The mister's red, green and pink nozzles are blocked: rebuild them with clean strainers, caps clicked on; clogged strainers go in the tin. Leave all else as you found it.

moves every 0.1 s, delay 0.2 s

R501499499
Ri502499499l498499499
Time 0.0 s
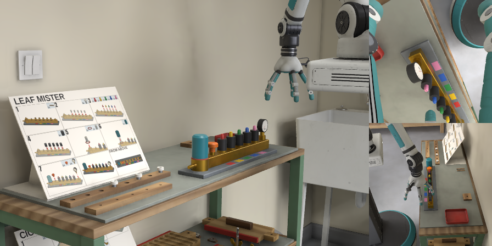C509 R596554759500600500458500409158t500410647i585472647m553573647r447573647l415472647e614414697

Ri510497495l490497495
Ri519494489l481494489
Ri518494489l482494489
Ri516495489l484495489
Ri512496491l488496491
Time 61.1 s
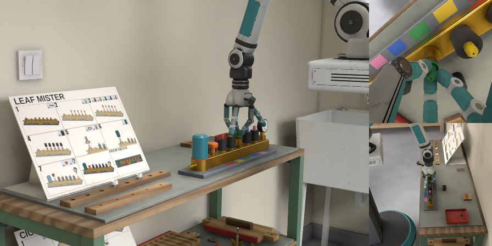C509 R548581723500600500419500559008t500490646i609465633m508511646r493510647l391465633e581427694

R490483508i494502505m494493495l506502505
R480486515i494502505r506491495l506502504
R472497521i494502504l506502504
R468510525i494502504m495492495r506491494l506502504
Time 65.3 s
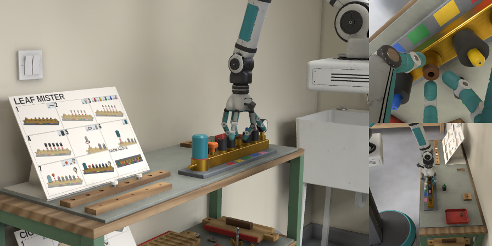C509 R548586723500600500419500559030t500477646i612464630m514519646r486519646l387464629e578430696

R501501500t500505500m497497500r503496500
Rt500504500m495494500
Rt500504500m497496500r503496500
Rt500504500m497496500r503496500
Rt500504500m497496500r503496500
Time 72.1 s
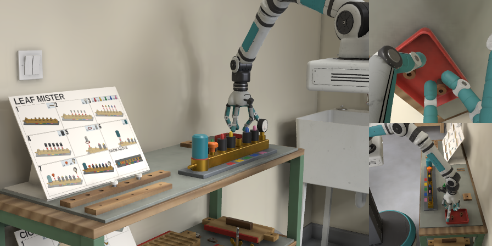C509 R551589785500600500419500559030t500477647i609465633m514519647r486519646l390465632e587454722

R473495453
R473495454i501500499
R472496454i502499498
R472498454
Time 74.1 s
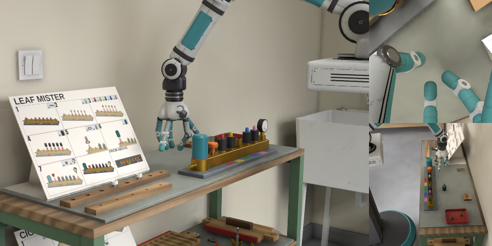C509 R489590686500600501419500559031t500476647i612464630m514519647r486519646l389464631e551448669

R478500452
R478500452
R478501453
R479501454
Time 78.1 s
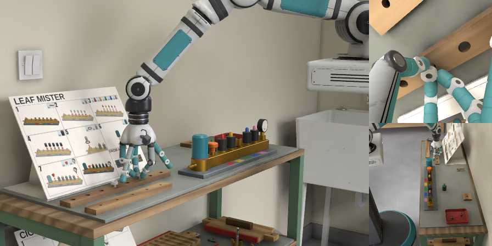C509 R467599642500600500419500559014t500484646i603467637m509512646r491513646l397467637e542466646

R513471521i494502504
R519473531i494502504
R524477538
R528480540
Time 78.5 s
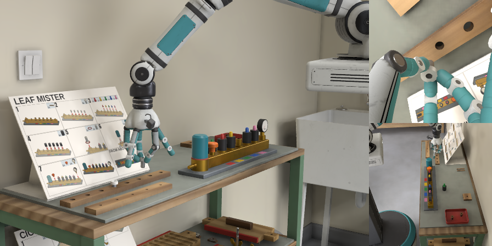C509 R472587650500600500419500559014t500484646i596469642m509512646r491513646l400468640e546454651

R530482539
R533484538
R535486537
R537488535
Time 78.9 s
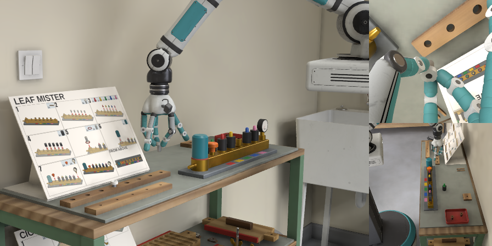C509 R484580667500600500419500559014t500484646i594469643m508512646r491513646l401468640e553441660

R539488534
R540489533
R539489533
R539489533
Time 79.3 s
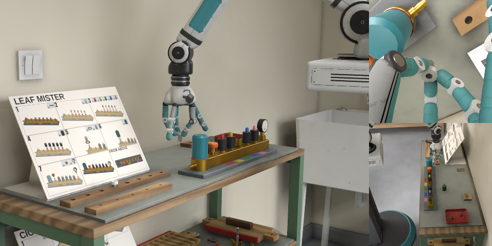C509 R503574684500600500419500559014t500484646i594470643m508512646r491513646l401468640e562431668

R540490534
R541491533m495492495r505490494
R540493533
R540496533
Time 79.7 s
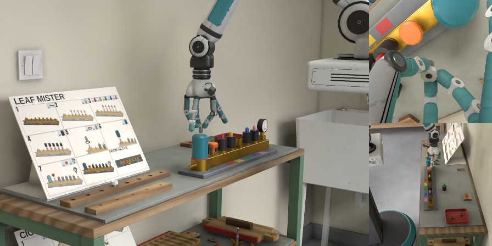C509 R520570699499600500419500559014t500484646i594470643m509511646r491513646l401468640e572424675

R541499533
R541503533
R540507532
R536513529
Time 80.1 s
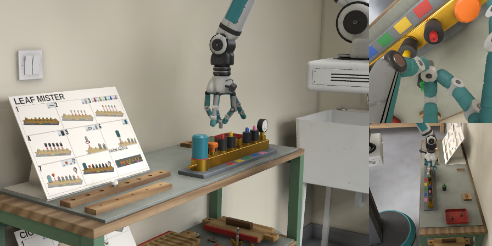C509 R535570712500600500419500559014t500484646i594470643m509511646r491513646l401468640e580421683

R531517525
R519518516
R509516506
R503509501
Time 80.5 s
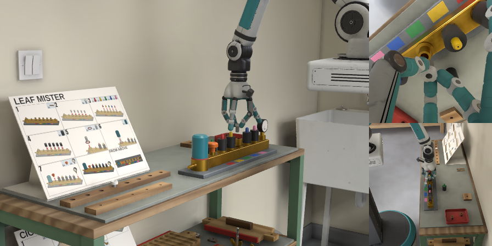C509 R548578723500600500419500559014t500484646i594470643m509511646r491513646l401468640e583424692

hold
Rm496493496r504490494
hold
hold
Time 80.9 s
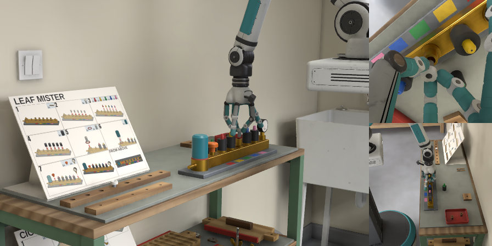C509 R549580723500600500419500559014t500484646i594470643m509511646r491513646l401468640e582425693

hold
hold
R500500499
hold
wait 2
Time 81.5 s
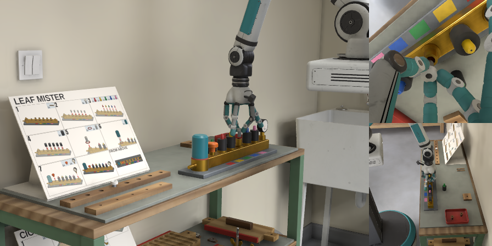C509 R548580723500600500419500559014t500484646i594470643m509511646r490513645l401468640e581426693

hold
R501501500
R501502500
R501502500
R501502499
R501502499
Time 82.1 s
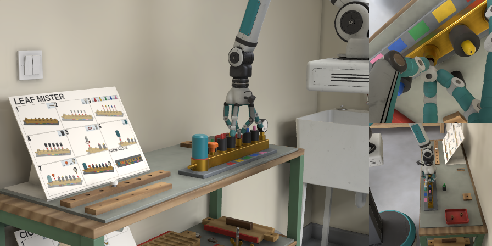C509 R548581723500600500419500559014t500484646i594470643m509511646r490513645l401468640e581426693

R501502500
R501502500
R501502500
R501502500
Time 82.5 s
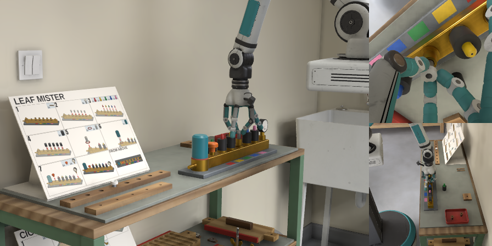C509 R548582723500600500419500559014t500484646i594470643m509511646r490513645l401468640e580427694

R501503500
R501504500
R501504500
R501505500
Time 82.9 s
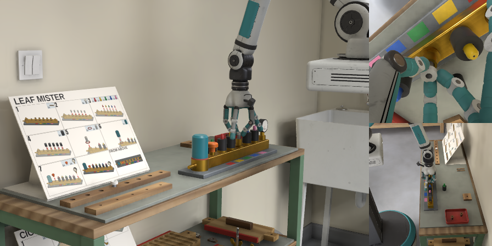C509 R548584723500600500419500559014t500484646i594470643m509511646r490513645l401468640e579428695

R501505499
R501505499
R501504500
hold
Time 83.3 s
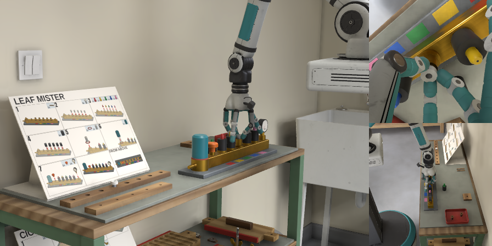C509 R548586723500600500419500559014t500484646i594470643m509511646r490513645l401468640e578430696

hold
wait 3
Rt500508496m497496498r503493497
R501499500t500502499m499499499r501498499
Rt500499500m500501500r500501500
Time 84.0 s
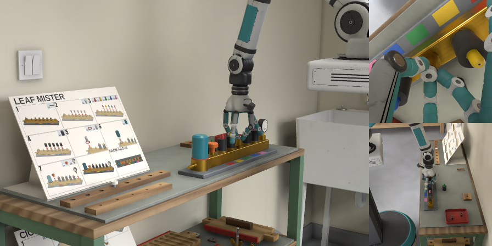C509 R548587723500600500419500559014t500484646i594470643m509511646r490513645l401468640e578430696

R501499500
Rt500499500m501501500r499501500
hold
R501498500t500497499m503503499r497503499
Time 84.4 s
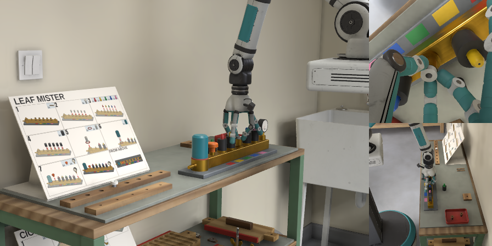C509 R548587723500600500419500559018t500482646i594470643m509513646r490514646l401468640e578430696

R501496500t500496499
R500487501t500497500i504499497m503504500r498503500l497499498
R496479503t500498501i510497493m502504501r499502501l494498495
R485480511i512496492l495498496
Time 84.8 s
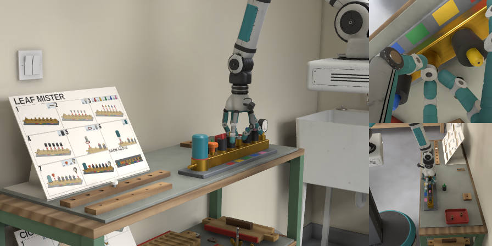C509 R548585723500600500419500559024t500479645i594469643m512515645r487517645l401468640e579428695

R474488520t500499501i512496491m501502501l491497492
R465503527i509497492l490497492
R463514528i504498496
R471516522i507498494r500501501
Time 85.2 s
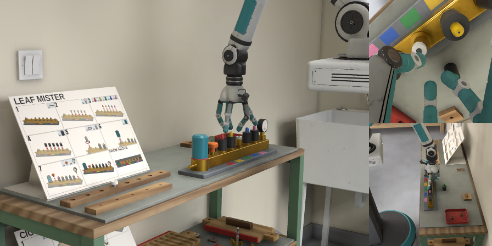C509 R537580731500600500419500559029t500477647i607465634m514518646r487518646l395466636e577430696

R482512514
R493505506i504499496l497499497
R499500502i502499497
R500499500i502499498
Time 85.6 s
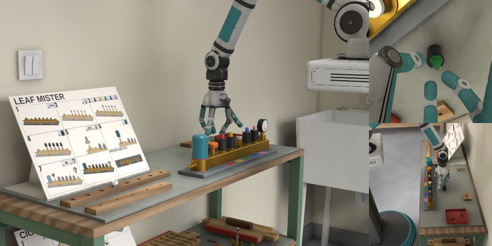C509 R528585738500600500419501559030t500477647i611464631m514518647r487519647l389464631e572439700

Ri502499498l497499497
R501500500
Ri502499498
Ri503499497
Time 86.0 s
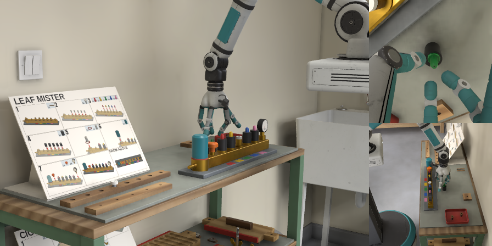C509 R527585738500600500419500559030t500477647i611464631m514518647r487519647l389464631e572439700

hold
R499504500i501500498
R496512502
R495517502i502499498
R497517501
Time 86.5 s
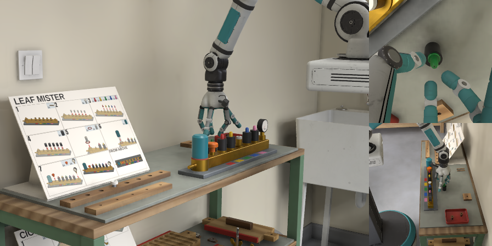C509 R527588738500600500419500559030t500477647i610464632m514518647r487519647l388464630e571441700

R501512500
R502505500i501500498
R501500500
Ri501500499
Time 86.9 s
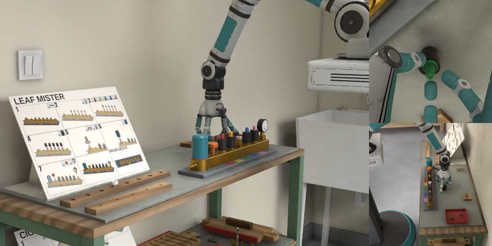C509 R526594738500600500419500559030t500477647i613463629m514518647r487519647l388464630e569446702

Ri502499498
Ri502499498
Ri503499497
Rt500504500m498497500r502496500l499500499
Rt500506500m497496500r503495500
Rt500506500m497496500r503495500
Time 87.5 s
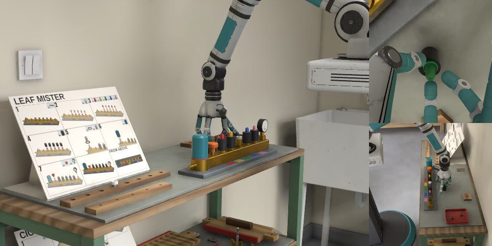C509 R526594738500600500419500559030t500477647i610464631m514518647r487519647l388464630e569446702

Rt500506500m497496500r504495500l498499498
Rt500506500m497496500r504495500
Rt500506500m497496500r504495500
Rm497495499r503495499
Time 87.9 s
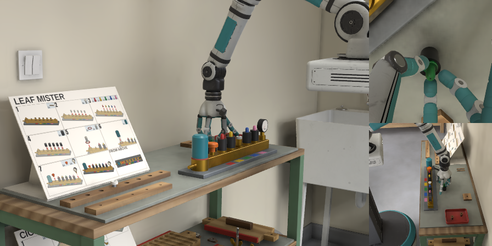C509 R526594738500600500419500559016t500485647i611464631m510514647r490513647l389464631e569446702

Rt500502499m498497500r501498499
Rt500505497i501500499m498497498r503495497l501500500
Rt500509494i498501502m496495496r505493495l503501503
R501493499i495502505l506502506
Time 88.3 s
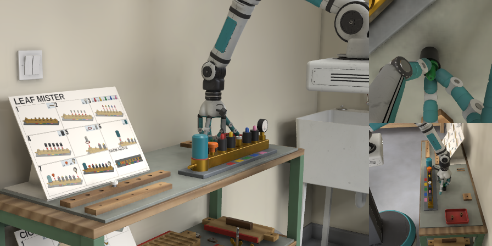C509 R526594738500600500419500559009t500488647i611464631m508511647r492511648l388464630e569446702

R503483498t500509495i493502505m496495496r505492495l507502505
R509471494i493502505r505492495l507502505
R519463488i494502505l506502505
R528461481t500510495i494502504m495494496l506502504
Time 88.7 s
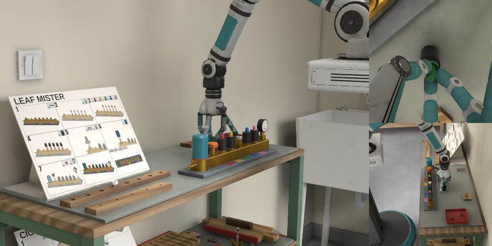C509 R527589738500600500419500559008t500489646i604466637m508510646r493510647l396466637e571440700

R534466476t500510494i494502504r506491494l506502504
R535478476t500511493m494493495r507490493l504501502
R533493477t500512492i496501502m494492494r507489492l504501502
R525505482t500512493l504501502
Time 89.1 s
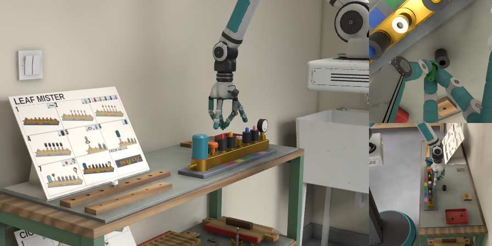C509 R541573728499600501419499559007t500489646i597468641m508510646r493510647l403468642e582424692

R515512490i497501502l504502502
R508512495i496501502r507490493l504502502
hold
Ri499501500l503501501
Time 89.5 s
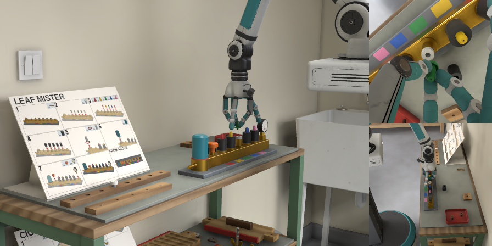C509 R548576723500600500419500559007t500489646i594469643m508510646r493510646l407470644e583423692

R502499500i499501500
Ri498501501
hold
hold
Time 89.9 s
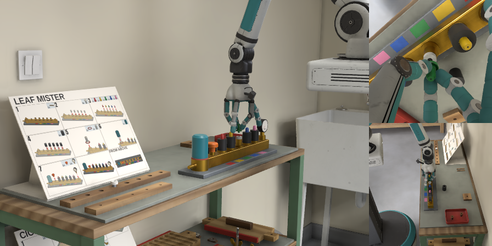C509 R549577723500600500419500559007t500489646i589471645m508510646r493510647l411471645e583424692

R501500500
R501502501
R501504501
R501504500
R501505500
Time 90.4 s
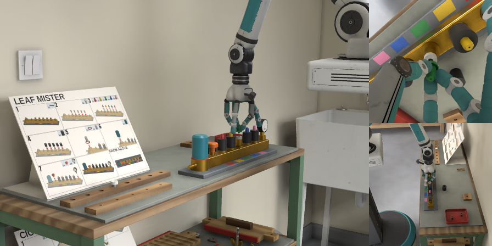C509 R549578723500600500419500559007t500489646i589471645m508510646r493510647l411471645e582424692

R501505500
R501505500
R501504500
R501504500
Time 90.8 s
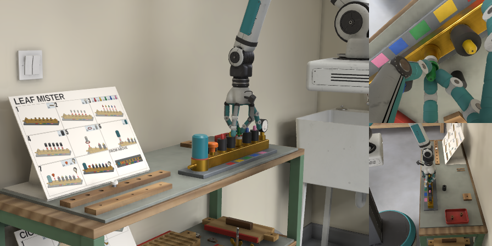C509 R549581723500600500419500559007t500489646i589471645m508510646r493510647l411471645e581426694

hold
hold
hold
Rm494493496
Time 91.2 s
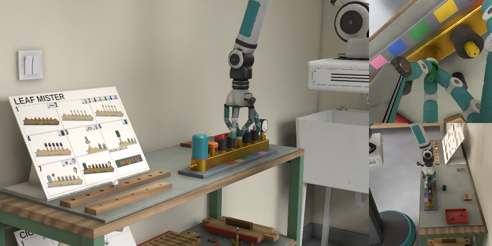C509 R549582723500600500419500559007t500489646i589471645m508510646r493510647l411471645e580427694

Rt500506497m497497498r503495497
Rt500499500m500500499r500499500
Rm500500499r500501500
R501499500m500501500r500501500
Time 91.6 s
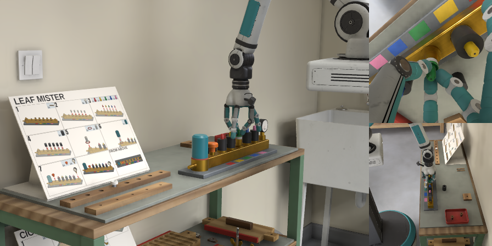C509 R549582723500600500419500559010t500487647i589471645m508511646r492511647l411471645e580427694

Rt500500499m501501500r500501499
Rt500499500m501501500r499501500
Rt500494500i503499499m503504500r496504500l497499499
Rt500490500i513496492m505507501r494507500l488496494
R501498500t500488500i516495490m507510501r493509500l487496492
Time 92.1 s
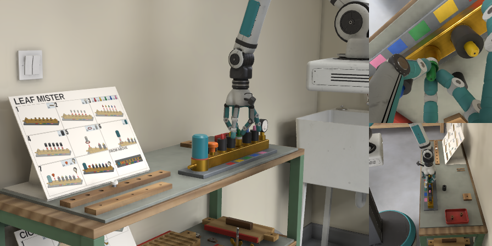C509 R549582723500600500419500559012t500487646i589471645m509512646r492512647l411471645e581427694

R501496500t500489500i516495489m507510501r493509500l487496492
R501487500i511496491m505507500l488496491
R499480501t500496500i508497493m502503500l490496492
R490480508r499502500
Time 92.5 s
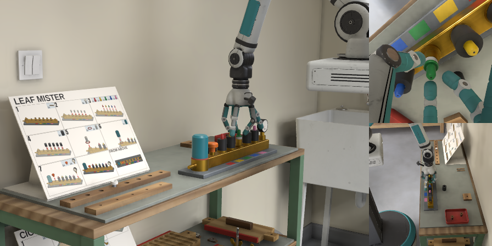C509 R549579723500600500419500559040t500472646i607465634m517523647r484522647l394466635e582425693

R480487515l496499496
R472504521
R469521523i501500499
R471532522
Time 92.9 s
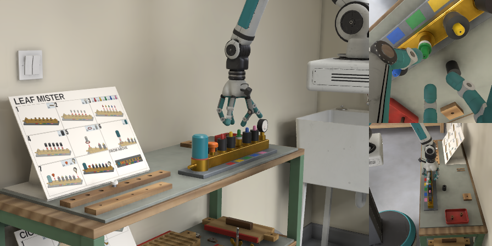C509 R540575729500600500419500559043t500471646i612464630m517524647r483524647l388464630e581426693

R475535519
R482528513
R489518508
R495508504
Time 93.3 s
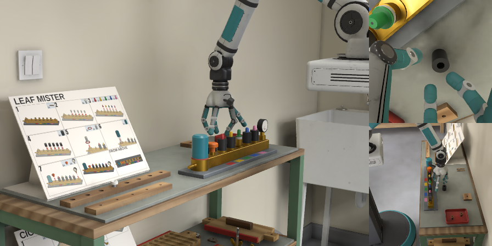C509 R530588737501600499419501559043t500471646i612464629m517524647r483524647l387464629e571441701

R499502501
R501500500
hold
hold
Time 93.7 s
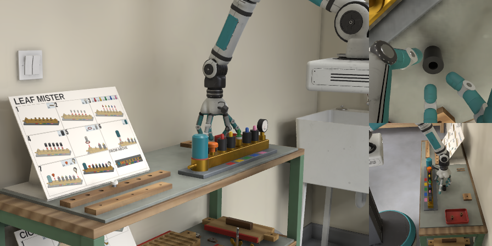C509 R527592738500600500419500559043t500471646i613464629m517524647r483524647l387464629e570444702

hold
R498509501
R496519502
R497521501
R500517500
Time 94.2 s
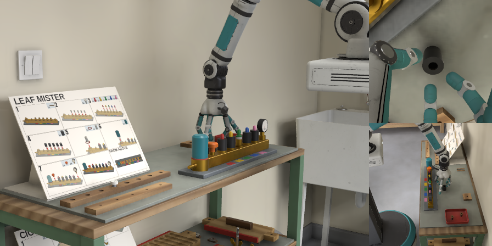C509 R526596739500600500419500559043t500471646i613464629m517524647r483524647l387464629e568448703

R501509500
R501502500
R501500500
hold
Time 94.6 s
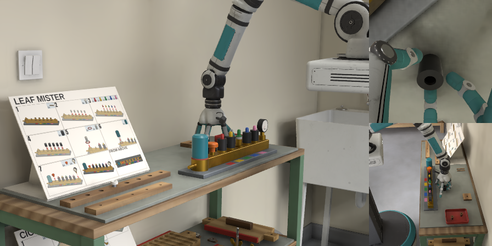C509 R526601739500600500419500559043t500470646i613464629m517524647r483524647l387464629e566451704

hold
hold
Rt500503500m498497500r502497500
Rt500507500m496494500r504494500
Rt500510500m494492500r506492500
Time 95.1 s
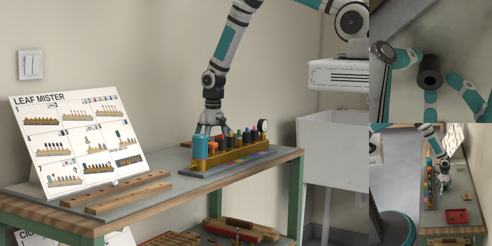C509 R526601739500600500419500559042t500471646i613464629m517523647r483523647l387464629e566452704

Rt500508500
Rt500508496i498500502m495493496r505493496l502500502
Rt500518489i497501503m490486490r511485490l504501504
Rt500528480i494502505m484479483r516478483l506502505
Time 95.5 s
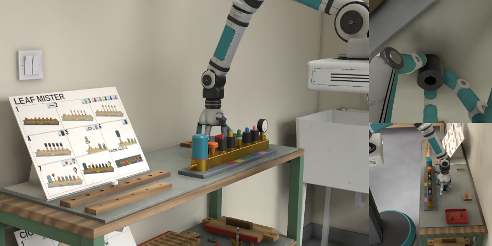C509 R526601739500600500419500559027t500478647i612464629m513518647r487518647l387464629e566451704

R501499500t500529479i494502505m484479483r516478482l506502505
R502493499t500528480i494502505l506502505
R503483498t500527481i494502505l506502505
R507470496i494502504l506502504
